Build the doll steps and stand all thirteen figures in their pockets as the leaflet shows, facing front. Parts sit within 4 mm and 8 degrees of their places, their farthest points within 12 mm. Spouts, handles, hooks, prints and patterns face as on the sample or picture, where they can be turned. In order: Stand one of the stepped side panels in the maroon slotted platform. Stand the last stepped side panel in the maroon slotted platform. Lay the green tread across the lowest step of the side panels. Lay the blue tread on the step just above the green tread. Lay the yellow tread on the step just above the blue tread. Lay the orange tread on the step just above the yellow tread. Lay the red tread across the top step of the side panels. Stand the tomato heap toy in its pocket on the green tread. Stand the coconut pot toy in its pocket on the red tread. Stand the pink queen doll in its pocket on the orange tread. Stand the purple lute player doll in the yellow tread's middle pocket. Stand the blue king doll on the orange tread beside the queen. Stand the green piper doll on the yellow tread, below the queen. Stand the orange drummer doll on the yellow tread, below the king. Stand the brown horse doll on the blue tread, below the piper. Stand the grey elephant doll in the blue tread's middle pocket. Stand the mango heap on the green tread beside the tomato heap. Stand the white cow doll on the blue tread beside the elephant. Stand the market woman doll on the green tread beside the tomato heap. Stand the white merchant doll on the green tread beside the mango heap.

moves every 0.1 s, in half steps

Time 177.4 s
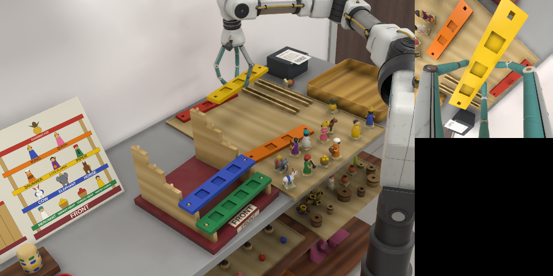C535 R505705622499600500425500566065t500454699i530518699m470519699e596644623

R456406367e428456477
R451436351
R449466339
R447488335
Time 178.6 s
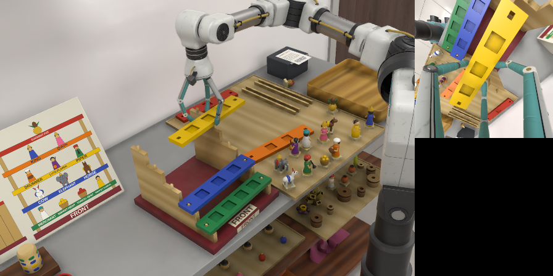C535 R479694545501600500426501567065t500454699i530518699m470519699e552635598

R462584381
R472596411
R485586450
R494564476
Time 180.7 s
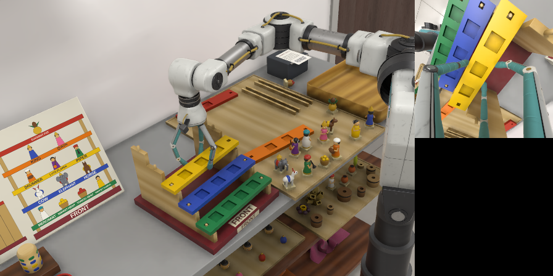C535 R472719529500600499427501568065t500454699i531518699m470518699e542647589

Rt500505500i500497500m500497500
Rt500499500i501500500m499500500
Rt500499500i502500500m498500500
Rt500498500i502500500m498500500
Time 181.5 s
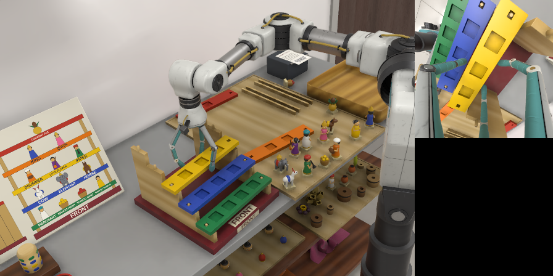C535 R472720528500600499427501568086t500446699i541523699m459524699e542648589

Rt500502500
R500496498t500503501m499500501
R500488498m500500501
R500478498t500502500
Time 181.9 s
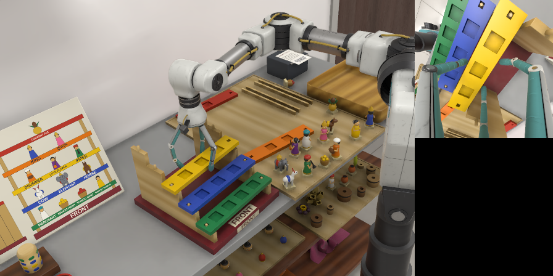C535 R472719529501600499427501568088t500449700i543525699m457525700e542647589

R502466496i500500501
R502458496
R502462496
R502474498
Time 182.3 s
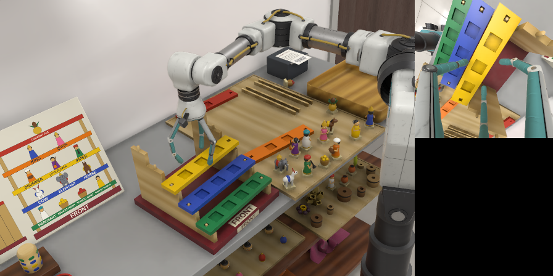C535 R472714528500600499427501568087t500451699i543525700m457525700e542645589

R502486498
hold
hold
hold
R522496508
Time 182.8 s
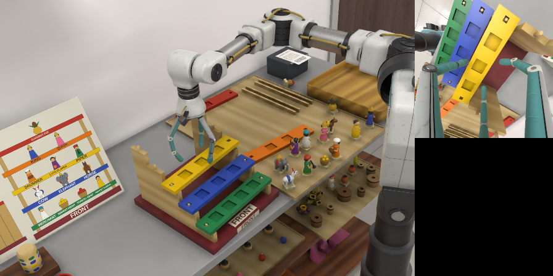C535 R472713529500600499427501568087t500451699i543525700m457525700e542644589

R544496521500500502500e537496543
R571494537498500504500e561496567
R587494544496500506500
R583496544
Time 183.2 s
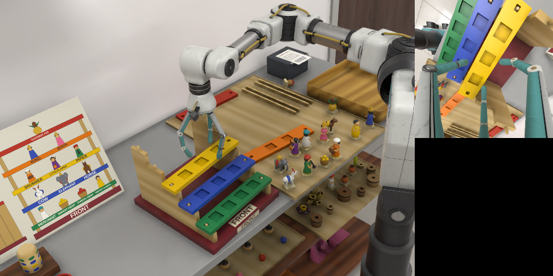C535 R481712534498600498427500568087t500451699i543525700m457525700e550643597

R569502535
R546510521498500502500
R524518508
R510526500
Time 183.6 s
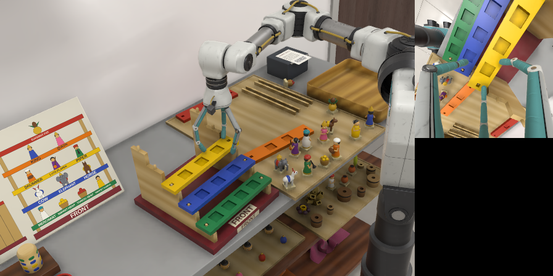C535 R490714539496600497427500568087t500451699i543525700m457525700e558645605

R502532496
R500532496
R500528496
R502526496m500500501
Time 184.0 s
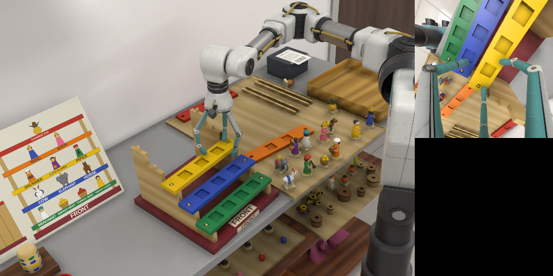C535 R490716539496600498427498568086t500451699i543525700m457525698e557646604

R502520496
R502504496m499500503
R502486496
R502474496m499500504
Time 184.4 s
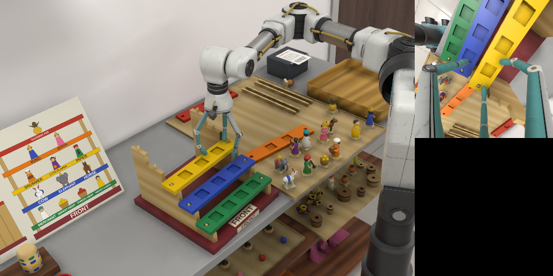C535 R490716539497600499427498568087t500451699i543525700m457525699e557646604

R502468498
R502470498m501500500
R502478496
R500488496m500500499
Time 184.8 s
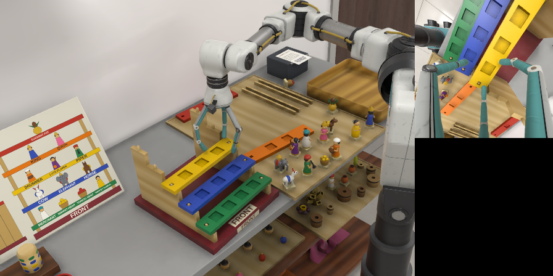C535 R490712539497600497427500568087t500451699i543525700m457525700e558645605

R500492496m500500499
hold
hold
hold
hold
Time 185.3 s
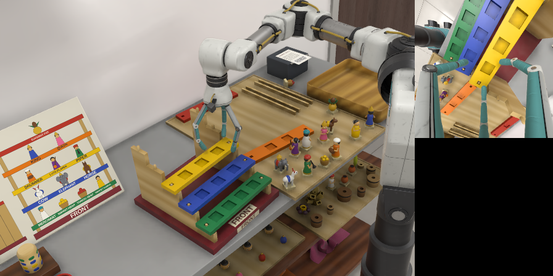C535 R490711538497600497427500568086t500451699i543525700m457525700e558645605

hold
hold
R502500498
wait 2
R502476498e502484500
R506452502
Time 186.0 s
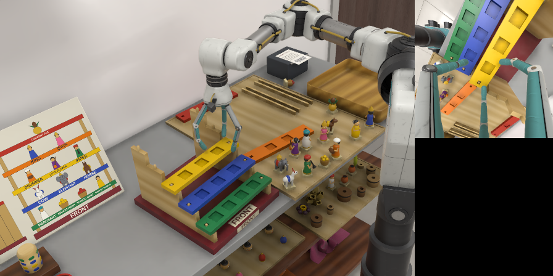C535 R490710539497600497427500568086t500451699i543525700m457525700e558644605

R522426522504506500500
R543420551506510500500
R568452583506514500500
R588494608506514500500
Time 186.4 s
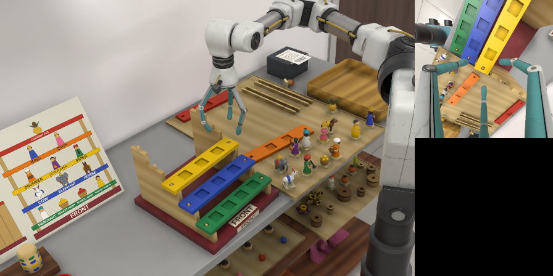C535 R497700548496600499430498572086t500451699i543525700m457525700e564639609

R598540622506514500500e631526572
R600568624506512500500e643534569
R598582620506510500500
R596588616504510500500
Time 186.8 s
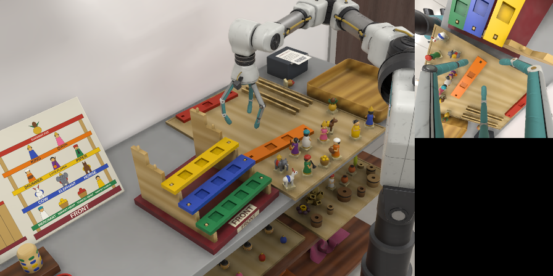C535 R512711568496600502435495576086t500451699i543525700m457525700e586643620

R594590614504508500500
R594592616504508500500
R592594614506508500500
R590596612506508502500
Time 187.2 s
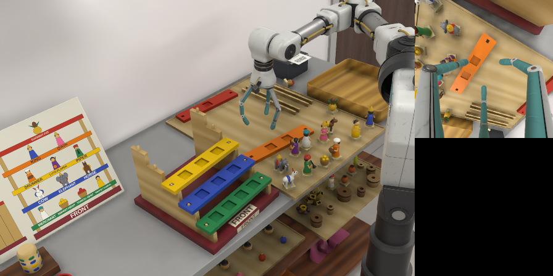C535 R527726588496600504439494579086t500451699i543525700m457525700e609650625

R584598604506510502500
R576598593504510502500
R557586567504508500500
R537572543
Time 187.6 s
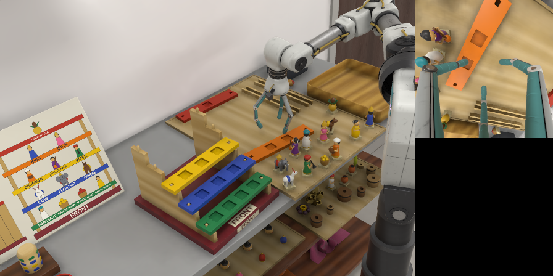C535 R538742602495600506443492582086t500451699i543525700m457525700e627654625

R518552520
R506538508502502500500
R494522510
R488510518
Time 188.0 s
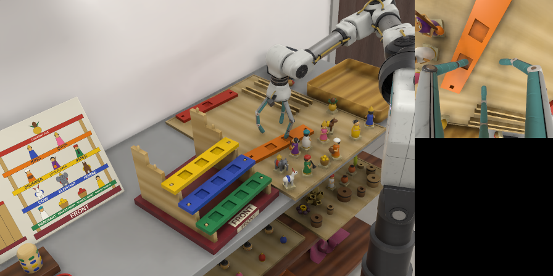C535 R539748605495600507444491582086t500451699i543525700m457525700e628655625

R486500518
R492494510
R498482500
R502474486500500500500
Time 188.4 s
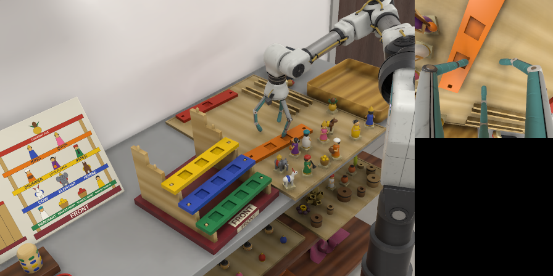C535 R538747607495600507444491582087t500450699i543525700m457525700e627655625

R501480440492500496500e482494502
R500492398486500490500e458500503
R498502402486500490500e456502503
R499502434e472502501
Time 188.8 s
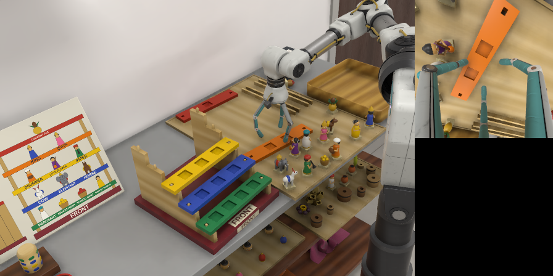C535 R537746594499600502444498583087t500450699i543525700m457525700e622655625

hold
hold
hold
hold
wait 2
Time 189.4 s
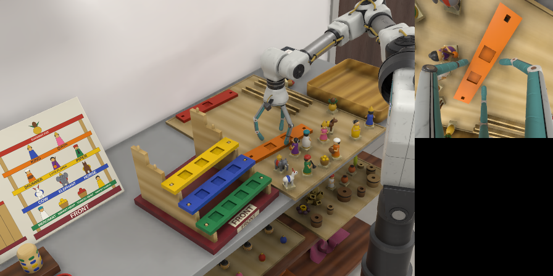C535 R538746592500600500444500583087t500450699i543525700m457525700e621655625

R500510496500496500500
R500522494498494500500
R500530494
R502528494
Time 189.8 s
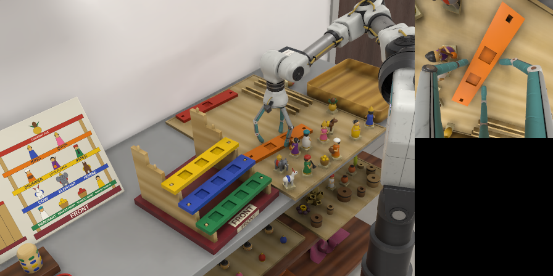C535 R538749592500600500442500581087t500450699i543525700m457525700e620656625

R502520496
hold
hold
Rt500503500i498499500m502498500
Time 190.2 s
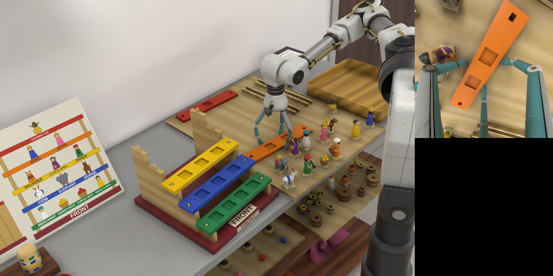C535 R538752592500600499442501581087t500450699i543525700m457525699e620657625

Rt500508500i493496500m507496500
Rt500512500i490494500m510494500
Rt500512500i489494500m510494500
Rt500499500i501500500m510493500
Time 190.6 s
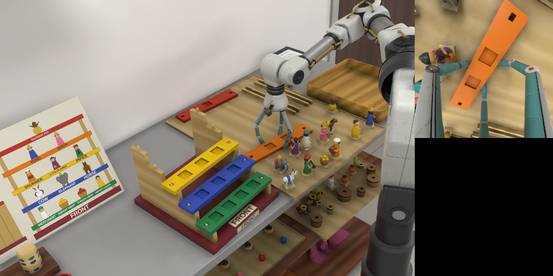C535 R538752592500600499442501581073t500457700i536523700m464523700e620657625

Rt500505499i496495499m505495499
Rt500512497i489490497m508492497
Rt500518497i483488496m511490497
Ri487489497m511489497
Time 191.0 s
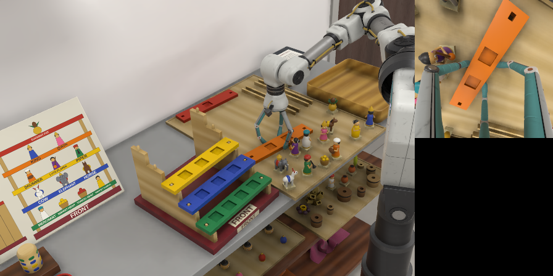C535 R538752592500600499442501581066t500457699i530521699m468522699e620657625

R502496498t500516498i493489498m509488498
R502494498i496488499m507487498
R502488498i497487498m506487498
R500480496
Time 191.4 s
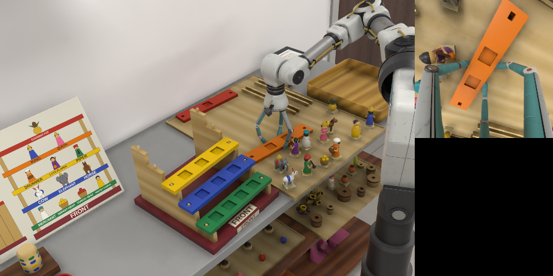C535 R538752592500600499442501581065t500456699i530520699m470521698e620657625

R500470496i496487498m504486498
R500464496
R502464498i497487498m503486498
R502470498
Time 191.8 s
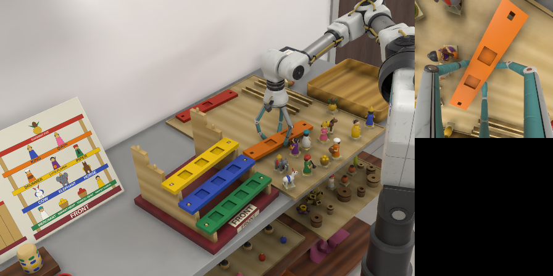C535 R538747592500600499442501581065t500455699i530519698m470520699e621655625

R502480498i498487499m502487499
R502486496
hold
hold
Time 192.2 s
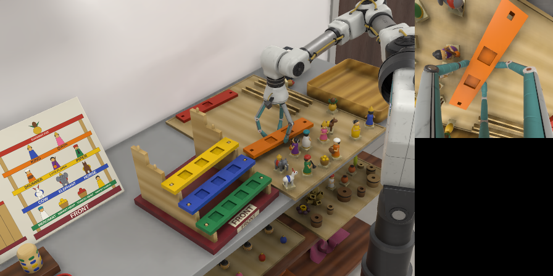C535 R538745591500600499442501581065t500455699i530519699m469519699e621655625

R500496498
hold
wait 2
R502480496
R500458496
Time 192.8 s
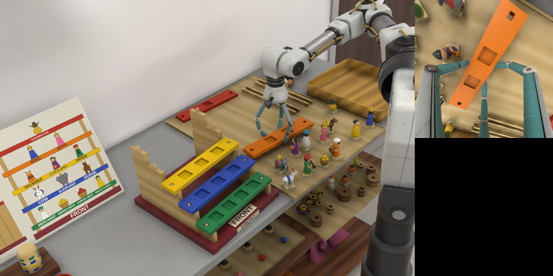C535 R538744592500600499442501581065t500455699i530519699m469519699e621655625

R496422494502498500500
R490388490500496500500
R480360482500494500500
R467344471500492500500
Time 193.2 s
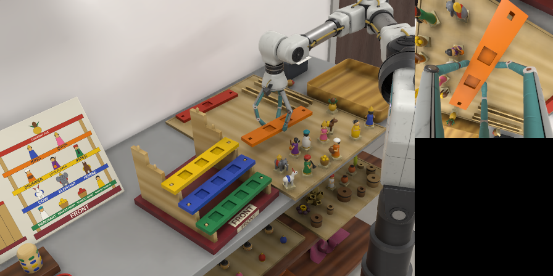C535 R536729591500600500440500580065t500455699i530519699m469519699e621652626

R447342457500490498500
R427350445500490498500e402448494
R405372428500490498500e376442486
R388394418500492500500i499488498m502487498
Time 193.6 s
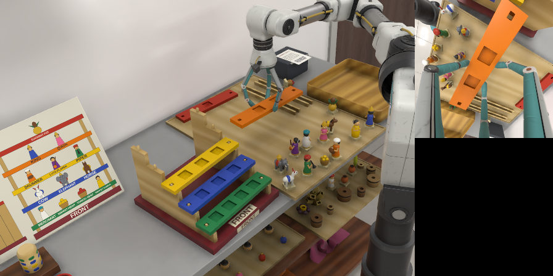C535 R526705583500600499436500577065t500455699i530519699m469519699e606644625

R374422406500492500500
R364442401500492500500
R360460397500492500500
R358470395500492500500e349474425
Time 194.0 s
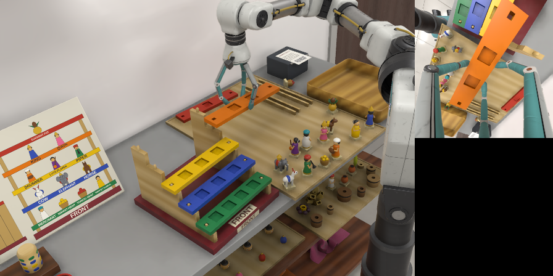C535 R504695569501600499433501574065t500455699i530519699m469519699e580637617

R358476393e358476415
R358480393500494502500
R358492395500494502500
R360506397500492502500
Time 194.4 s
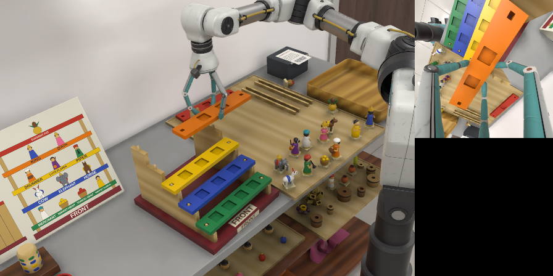C535 R481692552501600499430502572065t500455699i530519698m469519699e556634601

R376534410500492502500
R399556426500492502500
R437562453
R470554475e476526476
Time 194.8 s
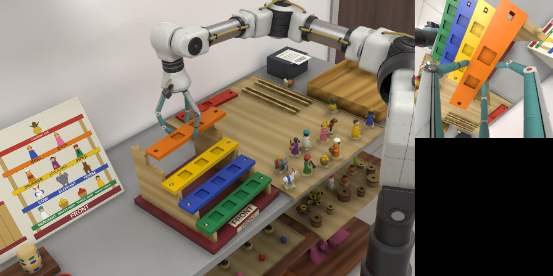C535 R463699539502600499427502569065t500455699i530519698m469519699e541637586

R492536492e494514496
R502520498
R502508498
hold
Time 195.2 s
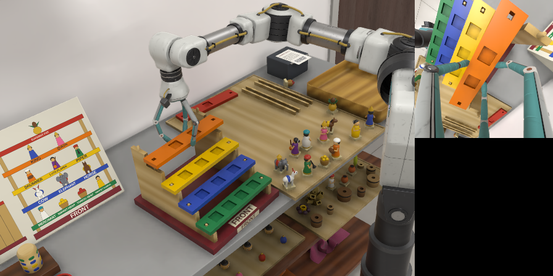C535 R461704538501600499427501568065t500455699i530519698m469519699e540639586

hold
hold
R500500500500498500500
R496502502
R496504502
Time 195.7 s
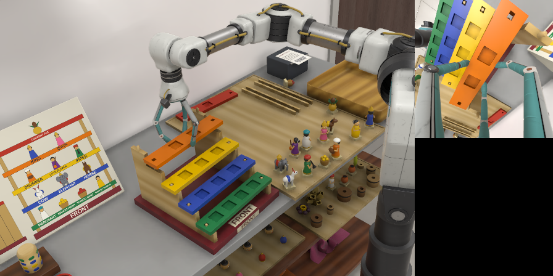C535 R461704539501600499427501568065t500455699i530519698m469519699e540639585

R498504498
R500508496
R502512496
R502518496
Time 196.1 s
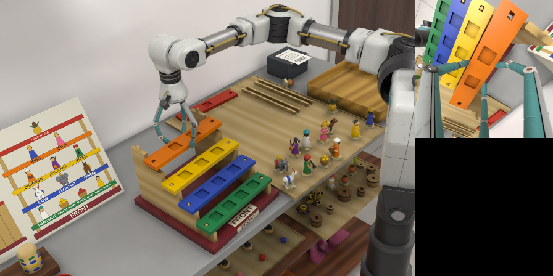C535 R461706539501600499426501568065t500455699i530519698m469519699e540640585

R504522496
R504520496
Rt500514498i498493500m503492499
Rt500505500i500497500m501497500
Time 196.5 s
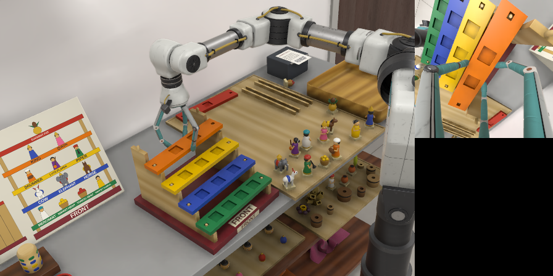C535 R461709539501600499426501568065t500454699i530519699m469519698e540642586

Rt500499500i501500500m499500500
Rm498500500
Rt500498500i502500500m498500500
Rt500498500i503501500m497500500
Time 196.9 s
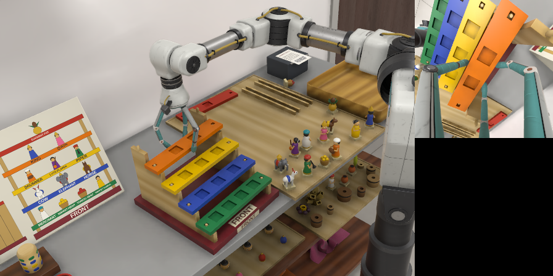C535 R461710539501600499426501568069t500452699i531520699m468520699e540642586

Rt500495500i508503500m493503500
Rt500495500i512505501m487505501
Rt500498500i509504501
Rt500502500m496502500
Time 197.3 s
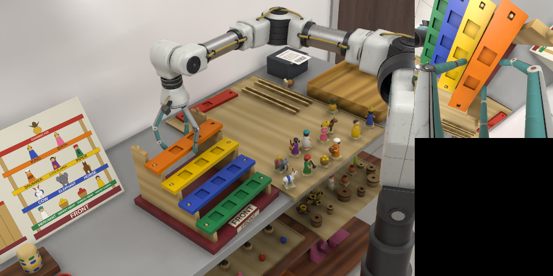C535 R461710539501600499426501568089t500447699i543525700m456525699e540642586

Rt500503500
R500490498
R500480498
R502464496
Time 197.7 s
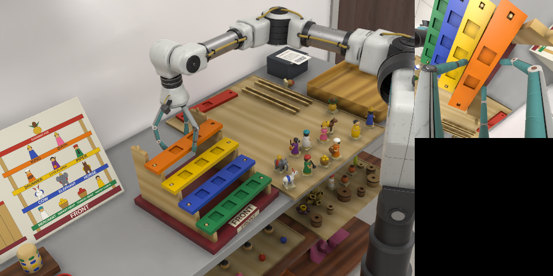C535 R461709539501600499426501568088t500450699i543525700m456525699e540641586

R502456496
R502462496
R502474496
hold
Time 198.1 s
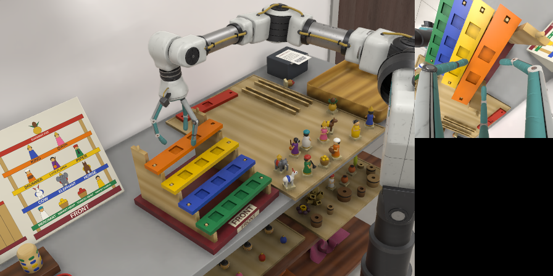C535 R461703539501600499426501568088t500450699i543525700m456525699e540639585

hold
hold
hold
R522496508500500502500
R546496523498500504500
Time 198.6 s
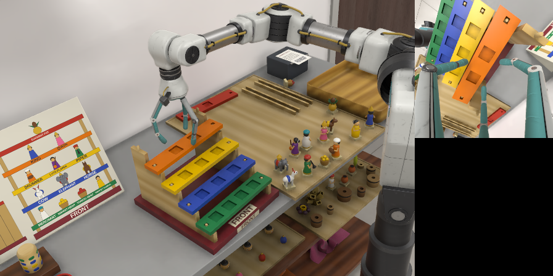C535 R461702539501600499426501568088t500450699i543525700m456525699e540639586

R571494537
R585494548496500506500e578502585
R583496546
R569500537498500504500
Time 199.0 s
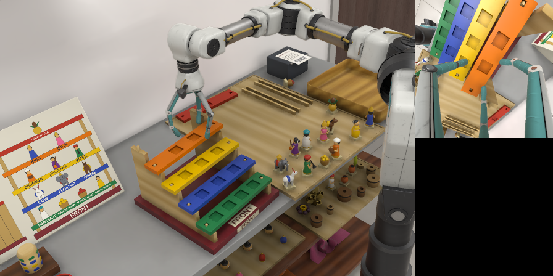C535 R473702546497600497426500568088t500450699i543525700m456525699e551639598

R546510521498500502500
R524518506
R508528500
R502532496
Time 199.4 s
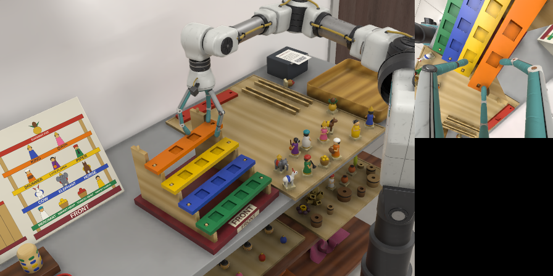C535 R478704549496600496426500568088t500450699i543525700m456525699e556641603

R500530496m500500501
R502526496
R502524496
R500520496m500500502
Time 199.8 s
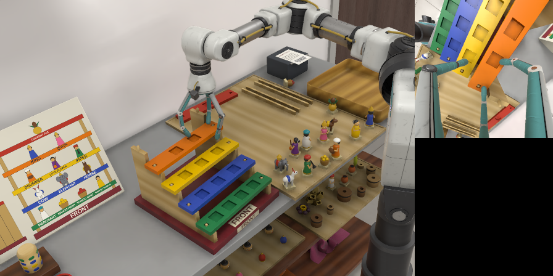C535 R478706549496600499426498568087t500450699i543525700m457525698e556642603

R500504496m500499503
R500486496
R502474498m500499503
R502468498
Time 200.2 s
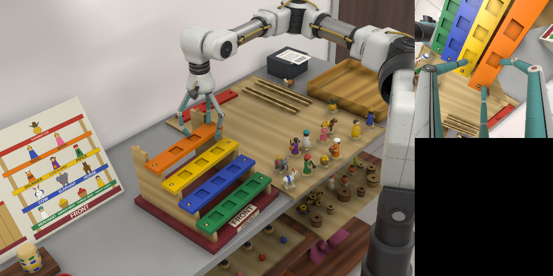C535 R478705549497600498426499568088t500450699i543525700m456525700e555641602

R504470498
R502478496m500500499
hold
hold
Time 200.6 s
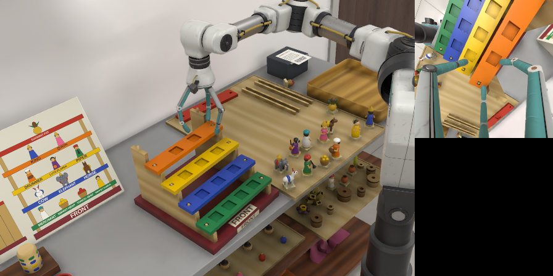C535 R478702549497600497426500568087t500450699i543525700m457524700e556640603

hold
R502496496
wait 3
R502478498t500506500i495497500m505498500
R502454502502500502500t500511500i490494500m510495500
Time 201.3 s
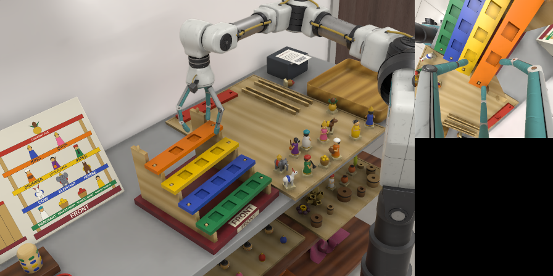C535 R478701549497600496426500568084t500452699i542525700m458524700e556640603

R502424522506502504500t500512500i490494500m511494500e510462502
R501414552510504506500t500501500i498499500m502499500e524454510
R498432594514508508500t500506499i493495499m507496499
R498470628514508508500t500503500i498498500m502499500
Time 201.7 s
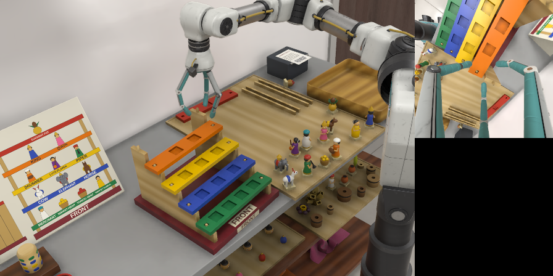C535 R478689556493600501428495569064t500461699i533519699m467519699e559633604

R497512648514508508500t500504500i497498500m503498500
R495538656512506506500t500505500i494497499m506496499
R495556654512506506500t500501500i499500500m501499500e557534541
R495564652512506506500
